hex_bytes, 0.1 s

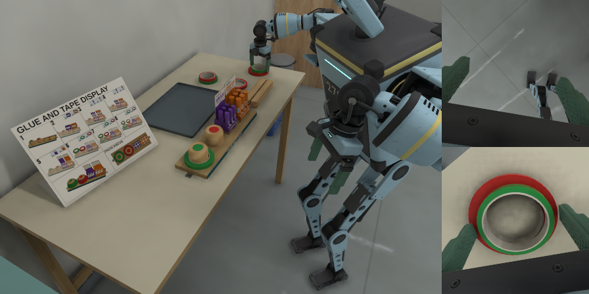R 193 799 1658, 3 100 2, 68 0 -74, 105. L 231 547 558, -19 98 -7, -18 3 98, 110. Base. Camera 833, -2 64 77, 100 3 0

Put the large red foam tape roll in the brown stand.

80080080080080080038A80080080080080080000A800800800
